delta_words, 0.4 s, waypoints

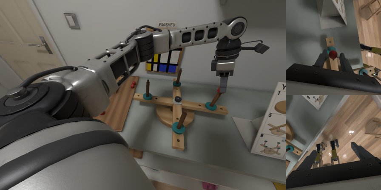R 361 201 -8, 0 100 0, 65 0 -76, 110. L 336 252 339, 28 94 -20, -58 0 -82, 42. Base. Head 49 41. Camera 470, 0 66 75, 100 0 0

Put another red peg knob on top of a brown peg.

R right 0 L left 18 up 30 away 12 ccw 1 B500500500
